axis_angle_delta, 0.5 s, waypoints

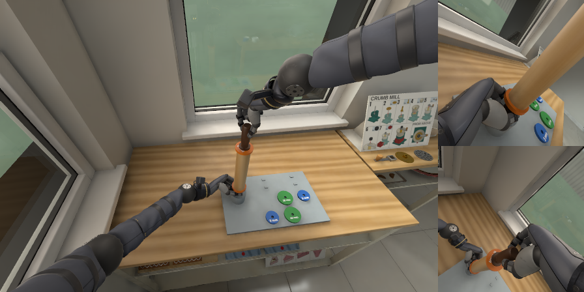R 532 -100 393, 0 0 -100, 88 47 0, 12, tips 16 28 124, 16 64 126, 6 45 63, -10 43 56, -22 42 51. L 527 -109 75, -33 -89 -32, -94 35 -1, 5, tips 16 -33 124, 16 -60 125, 7 -45 63, -10 -43 56, -22 -42 51. Base. Camera 131 -2 727, 71 -3 -70, -4 -100 0

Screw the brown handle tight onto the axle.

right position: 0.1 -0.1 0.0; rotation: 0.00 0.00 -1.00 44.1; gripper: 0.0; thumb: 0.4 2.7 -1.0; index: 0.5 -2.7 -1.1; middle: 0.0 0.0 0.0; ring: 0.0 0.0 0.0; little: 0.0 0.0 0.0
left position: 0.1 0.1 0.0; rotation: -0.18 0.79 0.58 0.2; gripper: 0.0; thumb: -0.1 -1.3 -0.4; index: 0.1 1.0 -0.3; middle: 0.0 0.0 0.1; ring: 0.0 0.1 0.1; little: 0.0 0.0 0.0
base: 0.0 0.0 0.1
